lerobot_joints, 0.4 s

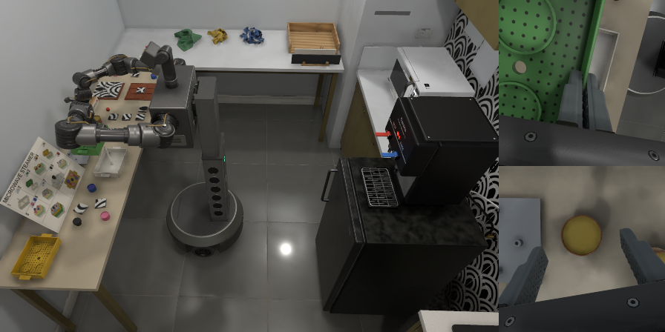R joints 83 22 -85 69 -70 -18 -62, 699 -177 107, 36 10 -93, 25 -97 0, 76. L joints 110 23 -108 114 -55 13 -88, 470 68 203, -1 -31 -95, -100 4 0, 3. Torso joints 752. Base. Camera -335 1405 1522, 0 -65 -76, -100 0 0
{"right_j1.pos": 83.2, "right_j2.pos": 21.7, "right_j3.pos": -85.2, "right_j4.pos": 69.2, "right_j5.pos": -70.4, "right_j6.pos": -18.0, "right_j7.pos": -61.7, "right_grip.pos": 69, "left_j1.pos": 110.1, "left_j2.pos": 22.6, "left_j3.pos": -108.2, "left_j4.pos": 114.2, "left_j5.pos": -54.9, "left_j6.pos": 12.7, "left_j7.pos": -87.7, "left_grip.pos": 2, "t1.pos": 752.4, "forward.pos": 0.0, "left.pos": 0.0, "turn_left.pos": 0.0}

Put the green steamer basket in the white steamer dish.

{"right_j1.pos": 83.0, "right_j2.pos": 21.6, "right_j3.pos": -85.3, "right_j4.pos": 68.9, "right_j5.pos": -70.1, "right_j6.pos": -17.9, "right_j7.pos": -62.0, "right_grip.pos": 69, "left_j1.pos": 110.4, "left_j2.pos": 25.3, "left_j3.pos": -108.3, "left_j4.pos": 127.5, "left_j5.pos": -53.4, "left_j6.pos": 5.7, "left_j7.pos": -79.7, "left_grip.pos": 0, "t1.pos": 753.8, "forward.pos": 0.0, "left.pos": 0.0, "turn_left.pos": 0.0}
